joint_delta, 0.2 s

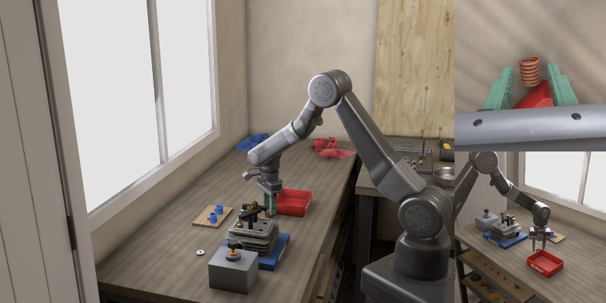R joints -18 50 77 0 53 -61, 610 110 32, 0 0 -100, 98 -19 0, 40. Torso joints 438. Base. Camera -633 1105 785, 79 -52 -31, -56 -83 -4

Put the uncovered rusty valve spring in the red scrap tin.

R499511503500485500500 B500500500
